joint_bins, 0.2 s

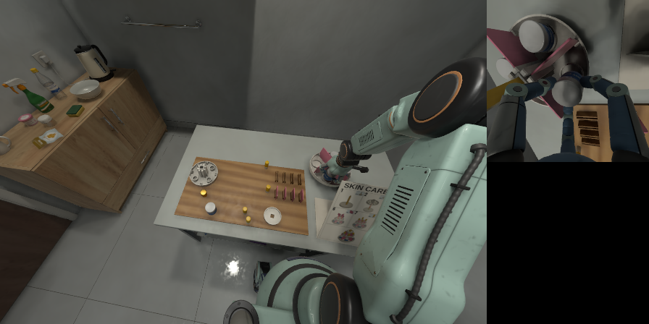R joints 14 38 114 -21 11 -131, 488 -147 878, 22 -14 -97, -71 66 -26, 42, tips 0 -29 146, 26 15 147, -25 15 146. Torso joints 319. Base. Camera 39 220 1559, 55 8 -83, 14 -99 0

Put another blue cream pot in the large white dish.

130 134 123 129 126 126 49 128 128 128 128 128 128 128 128 128 128 128 128 128
